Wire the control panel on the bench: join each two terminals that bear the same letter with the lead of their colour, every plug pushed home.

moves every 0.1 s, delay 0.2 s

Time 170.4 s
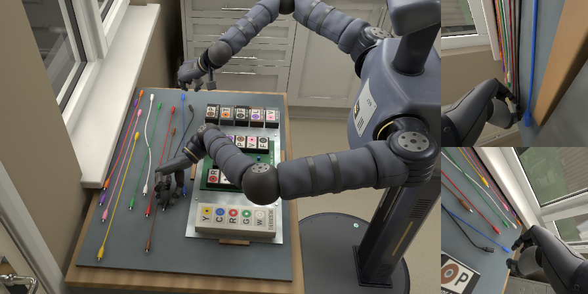C546 R474724535502593537400500507010t515529625i516565626m506544574r490540566l479539560e553660573 L462740427491557418599500489008t515469624i515436626m507456567r490459560l478459554e525684396

Lm500500502r500500502l501501503
L501497500m500500502r500500502e499495501
L501493500m500500502
L500488500502500500500m500500502r500501501
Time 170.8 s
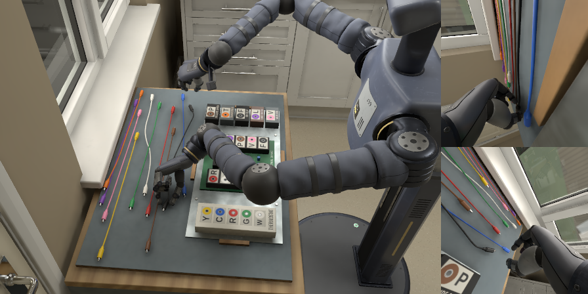C546 R474724535502593537400500507010t515529625i516565626m506544574r490540566l479539560e553660573 L462740427491557418599500489009t515470624i515436626m506456572r490459564l478461558e525684396

L500486499505500500500
L500484498510500499500
L500484497513500498500
L500485496515499498500
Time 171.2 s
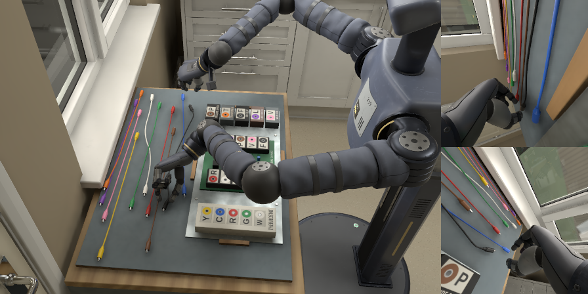C546 R474724535502593537400500507010t515529625i516565626m506544574r490540566l479539560e553660573 L462736427491559420599500489009t515470624i515436626m506456574r490460566l479461559e525681394

L500486496517499498500
L499486496518500498500
L499486496517500498500e507494476
L500487496516500499500e507494478
